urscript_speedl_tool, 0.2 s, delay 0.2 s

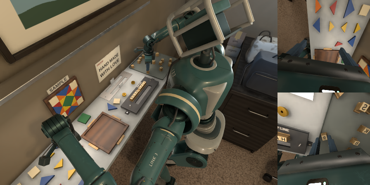R 58 747 941, 0 100 1, -1 -1 100, 26. L -256 638 265, -1 100 0, -77 -1 63, 110. Base. Camera 802, -1 73 68, 100 1 0

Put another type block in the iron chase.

speedl(in_tool([-0.005, 0.002, 0.062, 0.00, 0.00, -0.03]), a=5) # right
rq_move(195) # right
speedl(in_tool([0.000, 0.000, 0.000, 0.00, 0.00, 0.00]), a=5) # left
rq_move(0) # left
set_base([0.000, 0.000, 0.00])
